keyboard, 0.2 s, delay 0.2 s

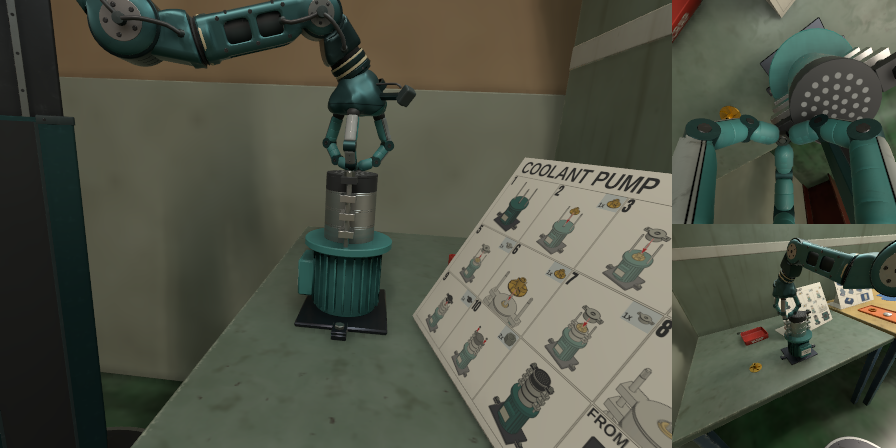R 33 60 650, 0 100 1, -95 1 -32, 13, tips 0 -15 136, 13 7 136, -13 7 136. Base. Camera 287, 1 23 97, 100 -5 0

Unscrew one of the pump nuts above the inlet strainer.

> q22 x1 middle 1 -1 0
